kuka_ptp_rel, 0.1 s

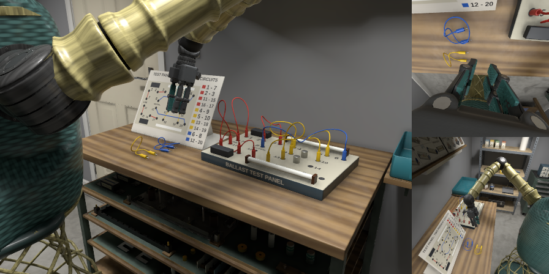R joints 123 27 59 115 -49 -69 -101, 559 6 188, -29 6 -96, -18 -98 0, 26. Torso joints 637. Base. Camera -119 -817 441, 67 67 -33, 70 -71 -2

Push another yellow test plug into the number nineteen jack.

PTP_REL {A1 -1.91, A2 -2.02, A3 1.34, A4 -0.97, A5 -0.96, A6 -3.06, A7 -5.89}
SET_torso({t1 2.1})
